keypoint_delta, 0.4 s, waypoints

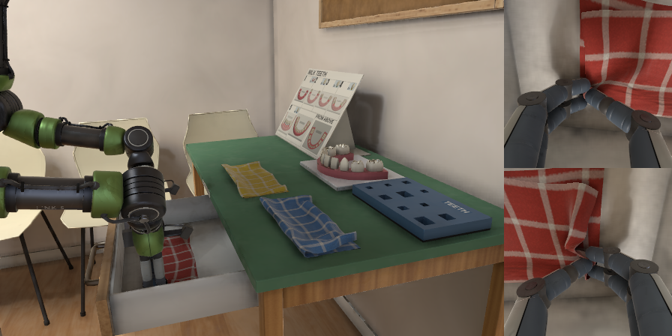R -211 457 680, 0 100 0, 30 0 -95, 0, tips 0 -4 141, 12 6 144, -12 6 144. L -276 457 910, 0 100 0, 30 0 -95, 0, tips 0 5 142, 12 -6 144, -12 -7 145. Base. Camera 1147, -1 30 95, 100 4 0

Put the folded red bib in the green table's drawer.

R500500500t500496502i500503501m500503500 L500501501t500503501i500498501m500499500 B500500500
